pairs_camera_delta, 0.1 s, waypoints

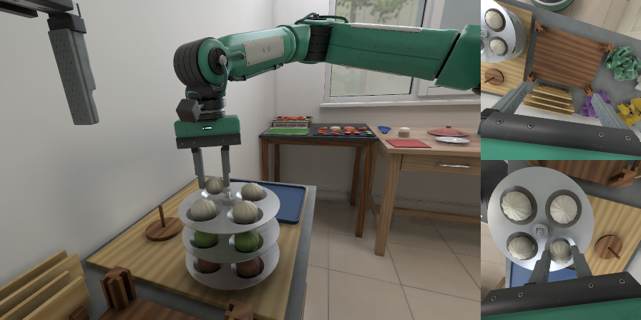R -51 40 433, 6 95 31, -100 7 -3, 36. L -156 -25 143, 6 95 31, -27 31 -91, 110. Base. Camera 1164, -5 -95 -31

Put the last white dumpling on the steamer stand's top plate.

R: position x=+1 y=+0 z=+2 rotation rx=-0.1 ry=-0.5 rz=-0.1 grip=-1 | L: position x=+0 y=+0 z=+0 rotation rx=+0.0 ry=+0.0 rz=+0.1 | base forward=+0 left=+0 turn_left=+0.0
